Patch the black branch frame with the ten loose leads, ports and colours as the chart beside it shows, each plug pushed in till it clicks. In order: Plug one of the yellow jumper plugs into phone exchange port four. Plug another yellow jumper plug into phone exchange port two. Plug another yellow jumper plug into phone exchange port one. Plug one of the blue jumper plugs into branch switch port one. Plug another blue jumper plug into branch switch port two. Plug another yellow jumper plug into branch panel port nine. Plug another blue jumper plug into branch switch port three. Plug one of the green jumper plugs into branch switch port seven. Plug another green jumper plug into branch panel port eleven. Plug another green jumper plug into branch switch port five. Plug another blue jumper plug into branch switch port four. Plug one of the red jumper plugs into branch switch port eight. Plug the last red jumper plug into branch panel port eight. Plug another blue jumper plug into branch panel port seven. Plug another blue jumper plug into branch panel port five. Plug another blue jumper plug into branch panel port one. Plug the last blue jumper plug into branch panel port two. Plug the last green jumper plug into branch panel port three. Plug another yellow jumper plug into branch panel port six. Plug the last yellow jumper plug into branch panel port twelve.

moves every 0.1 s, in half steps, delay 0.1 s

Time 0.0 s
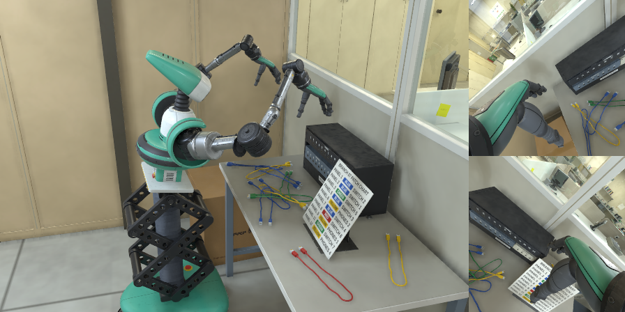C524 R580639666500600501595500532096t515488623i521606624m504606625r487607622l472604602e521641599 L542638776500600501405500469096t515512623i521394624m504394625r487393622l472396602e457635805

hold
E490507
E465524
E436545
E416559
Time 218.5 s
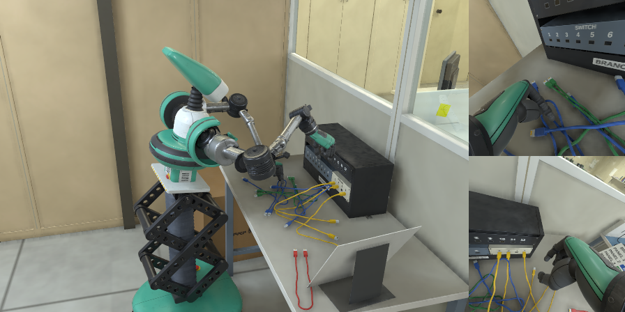C524 R594682657505598520596500472014t515526624i515568626m506544574r490540566l479539559e524655581 L560748727531595494473503404000t510439617i522474613m506449569r490457556l478458551e505666771

L492496532
L494498517
hold
hold
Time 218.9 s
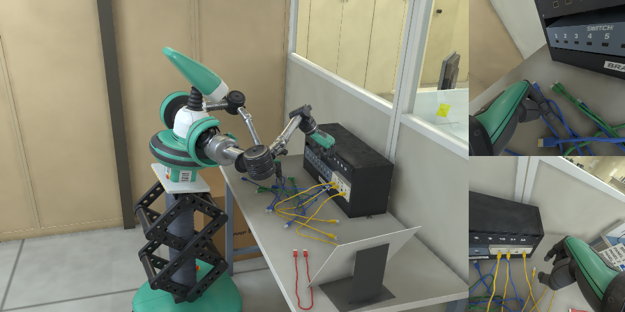C524 R594682657505598520596500472014t515526624i515568626m506544574r490540566l479539559e524655581 L558747733531595494473503404000t510439617i522474613m506449569r490457556l478458551e502664777

hold
Li502510491
hold
Li502510492
hold
hold
Li503512489
hold
Li503512490
Li502509493
hold
Li503512490
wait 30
Li502510491
hold
Li502510492
Li502509493
hold
Li503512489
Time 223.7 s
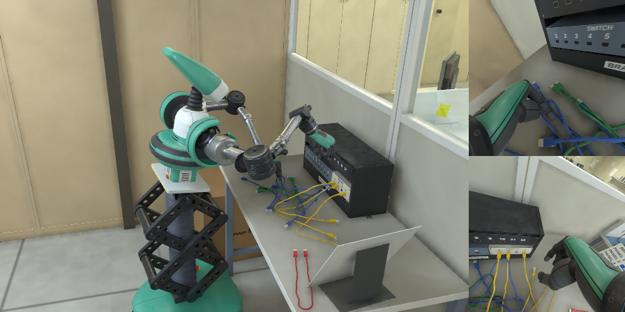C524 R594682657505598520596500472014t515526624i515568626m506544574r490540566l479539559e524655582 L558747733531595495473503404000t510438617i522475612m506448569r490457556l478458551e502664777

hold
Li503511490
Li502509493
hold
hold
Li503512490
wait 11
R498510510503494499500t500503500i500496500
R493522521504486500500t500505500i500494500
R487542538507472499500i500493500
R484560554512462499500t500504500i501493500
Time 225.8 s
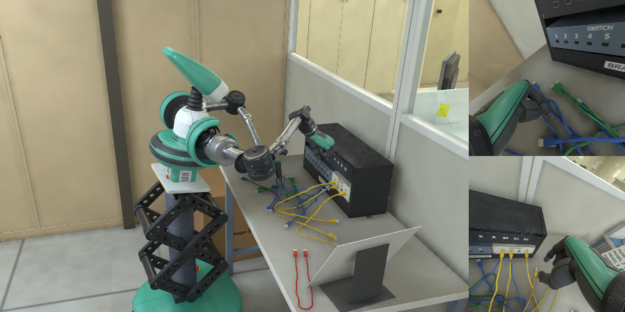C524 R594684659505597522597501477010t515529624i515564626m506544574r490540566l479539559e524656581 L558747733531595495473503404000t510438617i522474613m506448569r490457556l478458551e502664777

R478578569514452498500t500504500i501493500
R469588578518444499500t500504500i501493500
R462592579520440500500t500504500i501493499
R458592578520440500500t500504500i501494499
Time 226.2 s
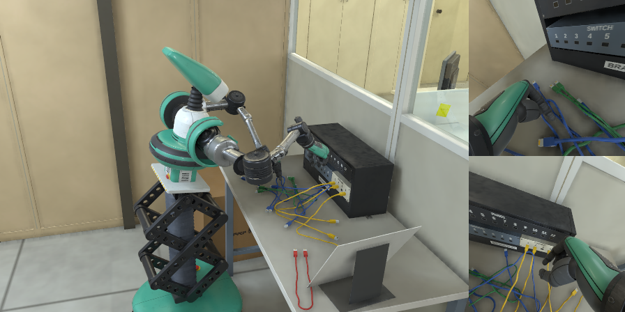C524 R589699673497595531600500509001t515534624i516556626m506544574r490540566l479539559e524659580 L558747733531595495473503404000t510438617i522474613m506448569r490457556l478458551e502664777

R454592573519440502500t500504500
R449592569520442505500t500505500
R451588561517448506500t500505500
R454582554513456506500t500505500
